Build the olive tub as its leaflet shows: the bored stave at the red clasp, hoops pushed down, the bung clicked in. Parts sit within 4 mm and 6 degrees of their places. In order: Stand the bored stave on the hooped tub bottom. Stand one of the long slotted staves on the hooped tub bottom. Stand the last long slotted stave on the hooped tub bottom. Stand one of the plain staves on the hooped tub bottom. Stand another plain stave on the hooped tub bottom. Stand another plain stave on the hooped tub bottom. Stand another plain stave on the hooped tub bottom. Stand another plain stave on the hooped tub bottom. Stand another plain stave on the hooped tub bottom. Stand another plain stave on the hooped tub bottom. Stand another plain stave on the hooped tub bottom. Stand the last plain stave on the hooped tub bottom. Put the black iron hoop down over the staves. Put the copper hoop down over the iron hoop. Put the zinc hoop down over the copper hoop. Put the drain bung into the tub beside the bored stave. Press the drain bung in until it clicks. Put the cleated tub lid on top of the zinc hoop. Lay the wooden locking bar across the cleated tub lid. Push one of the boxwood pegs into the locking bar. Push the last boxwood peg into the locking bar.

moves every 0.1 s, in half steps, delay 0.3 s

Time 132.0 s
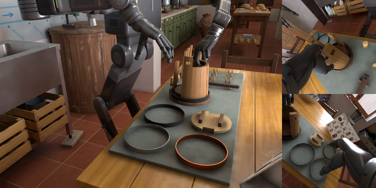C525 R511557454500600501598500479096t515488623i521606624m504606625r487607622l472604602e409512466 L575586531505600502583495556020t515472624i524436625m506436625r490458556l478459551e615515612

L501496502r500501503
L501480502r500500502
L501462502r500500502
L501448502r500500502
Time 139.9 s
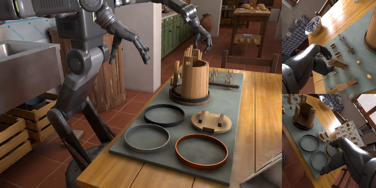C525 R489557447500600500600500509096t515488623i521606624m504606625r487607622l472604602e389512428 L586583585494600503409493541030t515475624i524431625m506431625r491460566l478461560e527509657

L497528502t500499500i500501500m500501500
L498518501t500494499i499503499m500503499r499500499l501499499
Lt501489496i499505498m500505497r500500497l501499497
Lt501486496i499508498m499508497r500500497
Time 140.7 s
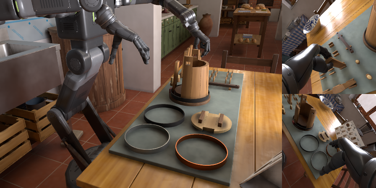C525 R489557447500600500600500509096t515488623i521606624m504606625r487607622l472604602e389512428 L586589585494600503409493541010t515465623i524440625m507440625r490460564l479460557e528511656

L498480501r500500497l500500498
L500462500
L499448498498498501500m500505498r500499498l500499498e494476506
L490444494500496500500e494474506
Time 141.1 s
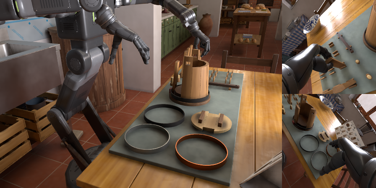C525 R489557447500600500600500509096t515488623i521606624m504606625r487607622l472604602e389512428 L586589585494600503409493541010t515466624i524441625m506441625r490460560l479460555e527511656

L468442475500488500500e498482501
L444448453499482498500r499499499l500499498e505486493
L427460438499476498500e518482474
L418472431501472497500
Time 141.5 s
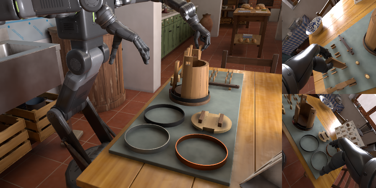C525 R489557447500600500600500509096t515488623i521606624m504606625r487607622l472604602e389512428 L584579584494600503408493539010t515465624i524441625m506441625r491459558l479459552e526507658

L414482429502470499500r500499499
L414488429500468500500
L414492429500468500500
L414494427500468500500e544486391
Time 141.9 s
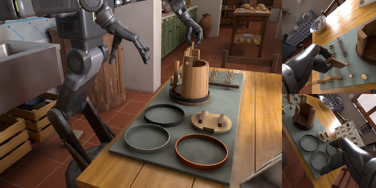C525 R489557447500600500600500509096t515488623i521606624m504606625r487607622l472604602e389512428 L569571571495600501402495522010t515465624i524441625m506441625r490459557l478459551e529504653

L417494425500468500500e539486377
L418496422500468500500e532494363
L425498418502468499500e521502358
L432500414502468499500e508502349
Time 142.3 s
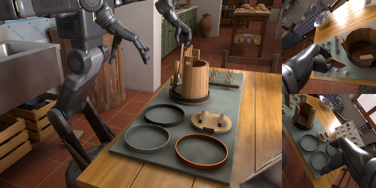C525 R489557447500600500600500509096t515488623i521606624m504606625r487607622l472604602e389512428 L552570555496600500400496499010t515465624i524441625m506441625r490458556l478459551e538502635

L443504406500466500500e491492345
L458506400500464500500e475478349
L479510397502466499500e463482360
L495512397501466497500e460504378
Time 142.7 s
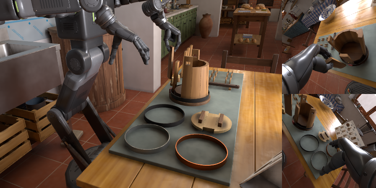C525 R489557447500600501600500509096t515488623i521606624m504606625r487607622l472604602e389512428 L536570537497600500403497476010t515465624i524441625m506441625r490458556l478459551e543502606

L514518401498468497500
L527526416499472498500e469558423
L535528455499480498500e486564462
L534528495e501546493
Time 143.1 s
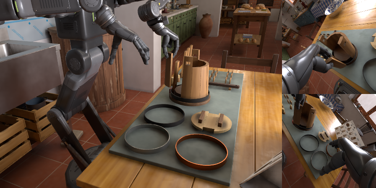C525 R489557447500600501600500509096t515488623i521606624m504606625r487607622l472604602e389512428 L533572515498600500412498452010t515465624i524441625m506441625r490458556l478459551e537499576

L523514512499498498500
L509502509
hold
hold
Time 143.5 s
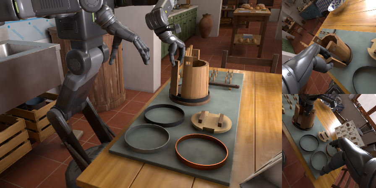C525 R489557447500600501600500509096t515488623i521606624m504606625r487607622l472604602e389512428 L539578507499600500419499442010t515465624i524441625m506441625r490458556l478459551e533510567

hold
hold
hold
L498498505
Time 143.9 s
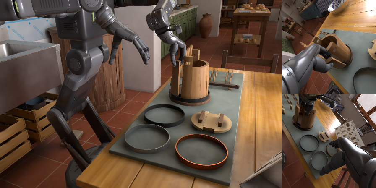C525 R489557447500600501600500509096t515488623i521606624m504606625r487607622l472604602e389512428 L540578507499600500419499442010t515465624i524441625m506441625r490458556l478459551e534510567

L498498505
hold
hold
L507504508499498498500
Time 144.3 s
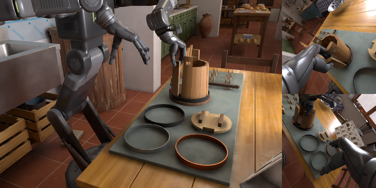C525 R489557447500600501600500509096t515488623i521606624m504606625r487607622l472604602e389512428 L540579507499600500419499442010t515465624i524441625m506441625r490458556l478459551e534510567

L513508511498496497500
L516506512499496494500
L513502511500498491500
L510504510498500492500
L508508510495500498500
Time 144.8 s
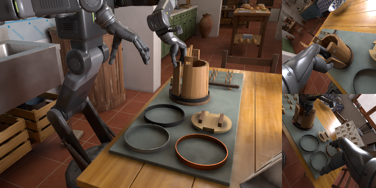C525 R489557447500600501600500509096t515488623i521606624m504606625r487607622l472604602e389512428 L542580508500600500419500441010t515465624i524441625m506441625r490458556l478459551e534511568

L507514508491500505500
L510518506490500510500
L510520506494500510500
L505520504498502508500i498507497r500499499
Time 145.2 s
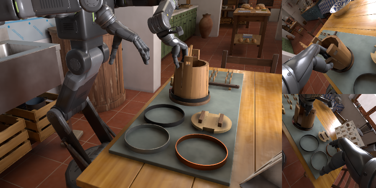C525 R489557447500600501600500509096t515488623i521606624m504606625r487607622l472604602e389512428 L544581510504600498420502440010t515465624i524441625m506441625r490458556l478459551e535512570

L501512502500500504500
hold
hold
hold
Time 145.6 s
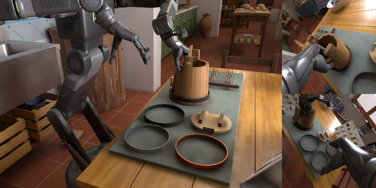C525 R489557447500600501600500509096t515488623i521606624m504606625r487607622l472604602e389512428 L546586510498600494420494441010t515465624i524441625m506441625r490458556l478459551e537515573

Lt501491498i500505499m500504499
Lt500497499i500502499m500501499
Lt500501500i500499500m500499500
Lt500501500m500499500
L499500503t500502500i500498500m500498500
Lt500502500i500497500m500497500
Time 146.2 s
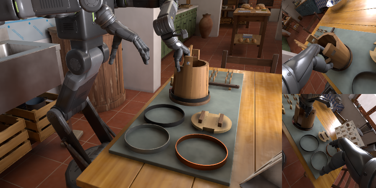C525 R489557447500600501600500509096t515488623i521606624m504606625r487607622l472604602e389512428 L546586510497600494420494440010t514466624i523441625m506441625r490457556l478459551e537515573

Lt500506500i500494500m500494500r500501501l500501501
Lt501507500i500493500m500493500r500501502l501503503
Lr500501505l500501504
Li500496500m500497500r500501504l500501504
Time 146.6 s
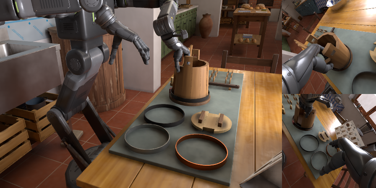C525 R489557447500600501600500509096t515488623i521606624m504606625r487607622l472604602e389512428 L546586510497600494420494440014t514468624i523439625m506439625r490457556l478459551e537515573

Li500498501r500501507l500499505
Ll501501504
L499494503r500501505l501500504
L499480503r500500502l500500502
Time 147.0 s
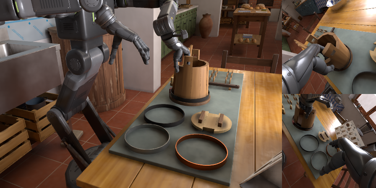C525 R489557447500600501600500509096t515488623i521606624m504606625r487607622l472604602e389512428 L546586510497600494420494440028t515475624i523432625m506432625r490459560l478460554e537515573

L500462504500502500500l500500501
L501448511500504500500
L503442521500508500500e510460526
L506440547499516503500e518450554
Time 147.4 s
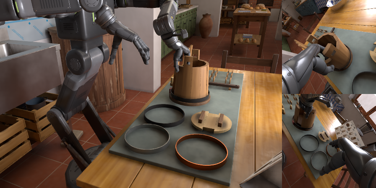C525 R489557447500600501600500509096t515488623i521606624m504606625r487607622l472604602e389512428 L546586510497600494420494440029t515475624i523431626m506431625r490460565l479461559e537514573

L511442574499526503500
L519452595499532503500
L521462603499536503500
L523476606501538502500
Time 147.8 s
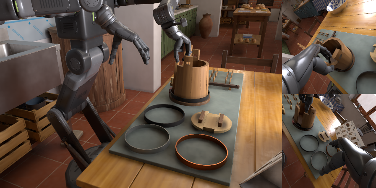C525 R489557447500600501600500509096t515488623i521606624m504606625r487607622l472604602e389512428 L546574514496600494416494446029t515475624i523431626m506431625r490460566l479461559e539506580

L524484605501538502500e499484633
L526492604501538502500e487492633
L528498604501538502500e476498637
L528504604501536502500e465508634
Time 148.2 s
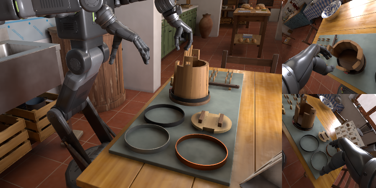C525 R489557447500600501600500509096t515488623i521606624m504606625r487607622l472604602e389512428 L551566535494600495405492468029t515475624i523431626m506431625r490460566l479461559e543500606

L529508605501536502500e452514636
L532512606503538501500
L530516603503538501500
L530522603500538500500
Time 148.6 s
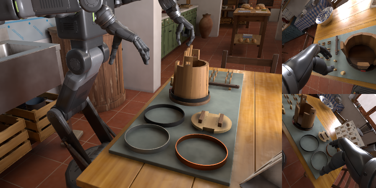C525 R489557447500600501600500509096t515488623i521606624m504606625r487607622l472604602e389512428 L556566556491600498401491495029t515475624i523431626m506431625r490460566l479461559e538500634

L529530601500536500500
L525540591502534499500
L520550578502530499500
L512552546500518500500
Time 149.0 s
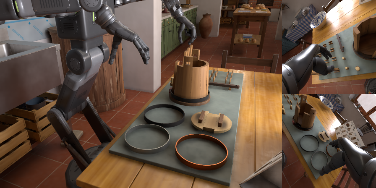C525 R489557447500600501600500509096t515488623i521606624m504606625r487607622l472604602e389512428 L562569578490600501403490522029t515475624i523431626m506431625r490460566l479461559e525505659

L505548518
L503528501
L501508497502500499500
hold
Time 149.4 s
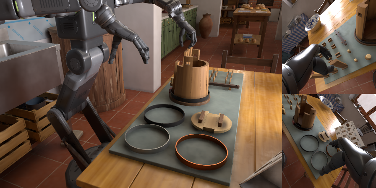C525 R489557448500600500600500509096t515488623i521606624m504606625r487607622l472604602e389512428 L566578593491600503409490540029t515475624i523431626m506431625r490460566l479461559e513511671

hold
hold
hold
hold
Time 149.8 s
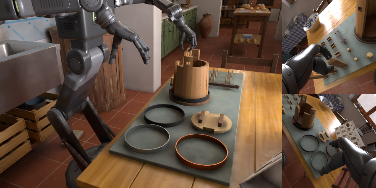C525 R489557447500600500600500509096t515488623i521606624m504606625r487607622l472604602e389512428 L567583594491600504409490541029t515475624i523431626m506431625r490460566l479461559e514511670

L501500497
hold
hold
hold
L500512500t500496501i500506500m500505501
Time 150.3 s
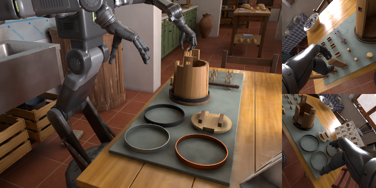C525 R489557447500600500600500509096t515488623i521606624m504606625r487607622l472604602e389512428 L567583594491600504409491541029t515475624i523431626m506431625r490460566l479461559e514511670

L498524501t500490501i500512500m500510501e507500496
L498530501498500501500t500489500m500511500e507500496
L500528500t500495499i500504499m500502499
L498520501i500502499m500502499
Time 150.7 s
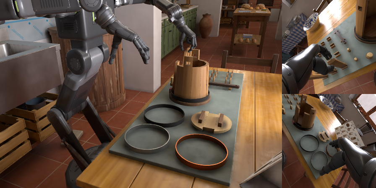C525 R489557447500600500600500509096t515488623i521606624m504606625r487607622l472604602e389512428 L566585594491600504409490541025t515474624i523433626m506433625r490460566l479461559e515511670

Lt500495499i500504499m500503499
Lt501490497i499507498m500506498r500500498l500500498
Lt502484495i499508497m500507497r500500497l501500497
hold
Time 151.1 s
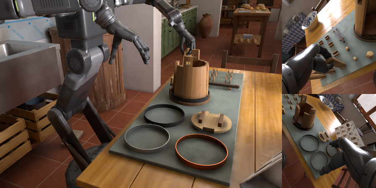C525 R489557447500600500600500509096t515488623i521606624m504606625r487607622l472604602e389512428 L566589594491600503409490541013t515468624i523440625m506440625r490460566l479461559e516512669

Lr500500497l501499497
L502496499r500500497
L500482500l500500498
L500464500r500500497l500500498
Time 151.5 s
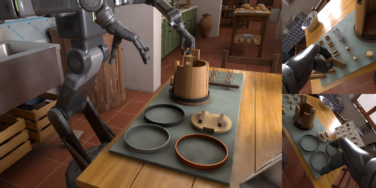C525 R489557447500600500600500509096t515488623i521606624m504606625r487607622l472604602e389512428 L566589594491600503409490541009t515466624i524442625m507442625r490460563l479461557e516512669

L499452498
L496448493m499507497r500499497l500499498
L487450468499496498500
L474456441501492497500
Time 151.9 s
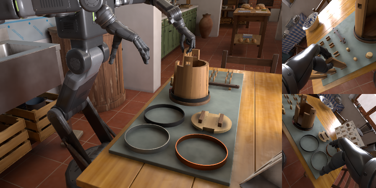C525 R489557447500600500600500509096t515488623i521606624m504606625r487607622l472604602e389512428 L566585594491600503409491541009t515466624i524442625m507442625r491460560l479460554e515511670

L466466418501490497500i498508498r499499498l500499499e551478451
L458474409501490497500e561476436
L455482406500490496500e563480424
L452488405498490497500e563484415
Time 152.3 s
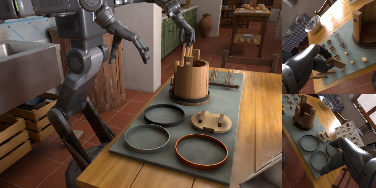C525 R489557448500600500600500509096t515488623i521606624m504606625r487607622l472604602e389512428 L564576588492600503408492539009t515466624i524442625m506442625r491459558l479459552e517509668

L448494407499490498500e561488400
L448492407499488498500e558488390
L448496410499488498500e549494383
L447496408499490498500e541496376
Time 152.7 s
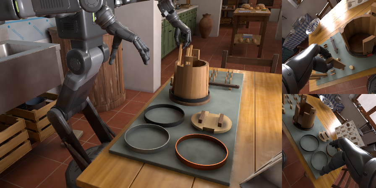C525 R489557447500600500600500509096t515488623i521606624m504606625r487607622l472604602e389512428 L553572566495600502405495531009t515466624i523442626m506442625r490458556l478459551e530505653

L445502409499490498500e533500374
L447502408499490498500e522504367
L453506407500488496500e512508365
L459508406500488496500e501514371
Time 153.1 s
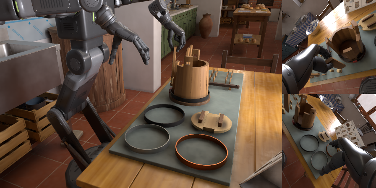C525 R489557447500600500600500509096t515488623i521606624m504606625r487607622l472604602e389512428 L543572546496600501403496523009t515466624i523442626m506442625r490458556l478459551e540504629

L470516409498490497500e490520380
L486518416498490497500e487520402
Re500496500 L509522449e491518443
L523522483499498498500
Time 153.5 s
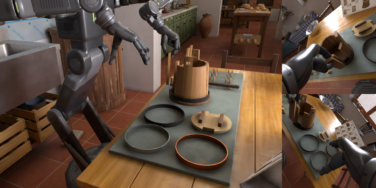C525 R489557447500600501600500509096t515488623i521606624m504606625r487607622l472604602e389512428 L534574526499600501401499515009t515466624i523442626m506442625r490458556l478459551e543505602

L523508501
hold
hold
Lt501487496r500499499l500500499
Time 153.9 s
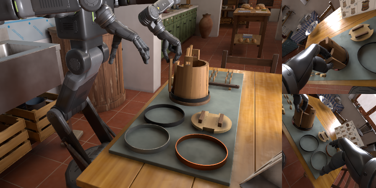C525 R489557447500600501600500509096t515488623i521606624m504606625r487607622l472604602e389512428 L536578516500600500401500511009t515466624i523442626m506442625r490458556l478459551e542508589

hold
L499498503
hold
L499498507500498500500
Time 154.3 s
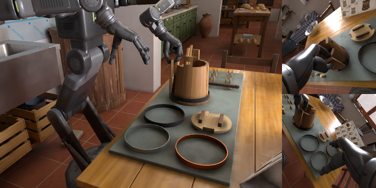C525 R489557447500600501600500509096t515488623i521606624m504606625r487607622l472604602e389512428 L536578517500600500401500512009t515466624i523442626m506442625r490458556l478458551e542509589

L498498505
hold
hold
L506502503495500498500
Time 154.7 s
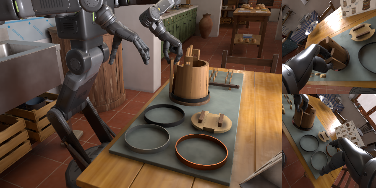C525 R489557447500600501600500509096t515488623i521606624m504606625r487607622l472604602e389512428 L536579517500600500401500511009t515466624i523442626m506442625r490457555l478459550e542509590

L513506507493502495500
L512506509498500497500
L504502507503498498500
L500498504504488495500
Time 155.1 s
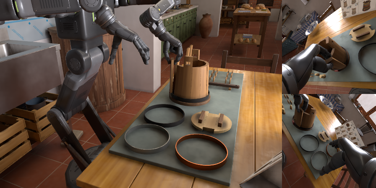C525 R489557447500600501600500509096t515488623i521606624m504606625r487607622l472604602e389512428 L536579517501600499401501511009t515466624i523442626m506442625r490457555l478459550e542510590

L500498504500478491500
L503498505497472490500
L504500507496474493500
L508504507496484500500
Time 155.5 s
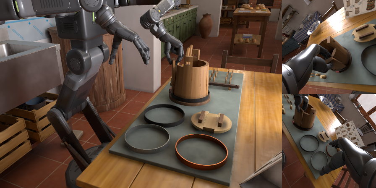C525 R489557447500600501600500509096t515488623i521606624m504606625r487607622l472604602e389512428 L538580518505600500400505506009t515466624i523442626m506442625r490457555l478459550e542510590

L515510506497494506500e502502508
L517514506496498514500
L516516505495500516500
L511520503498500513500
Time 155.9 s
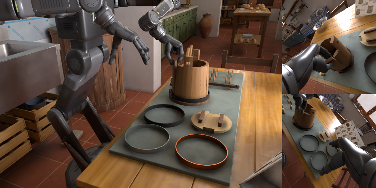C525 R489557447500600501600500509096t515488623i521606624m504606625r487607622l472604602e389512428 L540581518507600498401507491009t515466624i523442626m506442625r490457555l478459550e541513587

L506520503500500509500
L501512502500500504500
hold
hold
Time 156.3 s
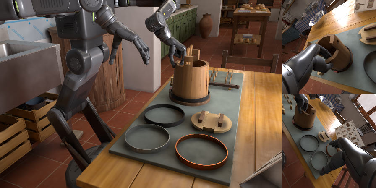C525 R489557447500600501600500509096t515488623i521606624m504606625r487607622l472604602e389512428 L542585519498600496401497490009t515466624i523442626m506442625r490457555l478459550e542514591

hold
hold
Lt501493498i500504498m500504498
Lt501500500i500501500m500501500
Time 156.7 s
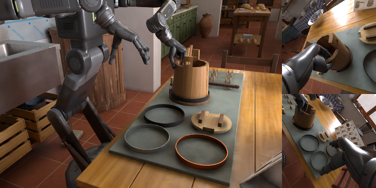C525 R489557447500600501600500509096t515488623i521606624m504606625r487607622l472604602e389512428 L542586519496600496401496490009t515466624i523442626m506442625r490457555l478459550e542515591

Lt500501500i500499500m500499500
Lt500501500i499498500m500498500
Lt500501500i500497500m500497500
Lt500502500i500497500m500497500
Lt500508500i500491500m500492500r500501504l500501503
Lt500507500i500492500m500492500
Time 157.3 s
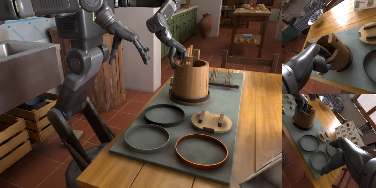C525 R489557447500600501600500509096t515488623i521606624m504606625r487607622l472604602e389512428 L542586519496600496401496490013t515468624i523440626m506440625r490457555l478459550e542515591

Lr500502507l501502506
Lr500501504l501501503
hold
Lr500500502l500500502
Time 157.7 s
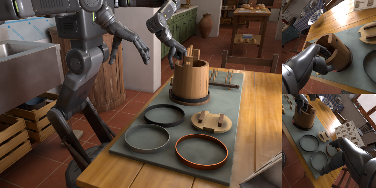C525 R489557447500600501600500509096t515488623i521606624m504606625r487607622l472604602e389512428 L542586519496600496401496490028t515475624i523432626m506432625r490458559l478460553e542516591

Lr500500502
Lr500500502
L499488503r500500502l501500502
L499470503r500500502
L502452508
L505440518501502502500l500500501
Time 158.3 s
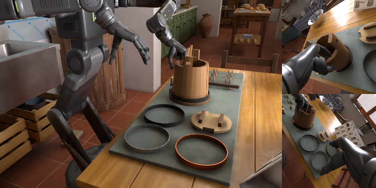C525 R489557447500600501600500509096t515488623i521606624m504606625r487607622l472604602e389512428 L542586519496600496401496490030t515476624i523431626m506431625r490459564l478461558e542515591

L513438541504506500500e504456537
L522440568511510499500e505448563
L530452591515512498500e503458579
L536466601518514499500e498468588
